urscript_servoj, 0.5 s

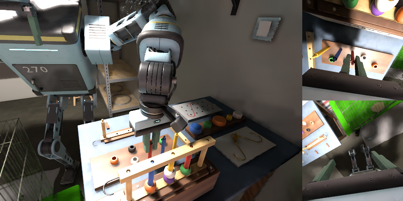R joints 144 1 -66 94 113 -112 101, 362 47 1080, 0 0 -100, 0 -100 0, 110. L joints -19 136 27 85 123 -62 34, 567 412 830, 0 0 -100, 27 -96 0, 15. Torso joints 304. Base. Camera 867 341 1153, -85 19 -48, 18 98 5
servoj([2.5056, 0.0259, -1.1444, 1.6383, 1.9753, -1.9531, 1.7673]) # right
rq_move(0) # right
servoj([-0.3253, 2.3685, 0.4774, 1.4897, 2.1433, -1.0773, 0.5871]) # left
rq_move(221) # left
set_torso([0.304])
set_base([0.000, 0.000, 0.0000])

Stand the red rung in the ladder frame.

servoj([-0.3010, 2.3669, 0.4805, 1.4896, 2.1495, -1.1035, 0.5843]) # left
rq_move(236) # left
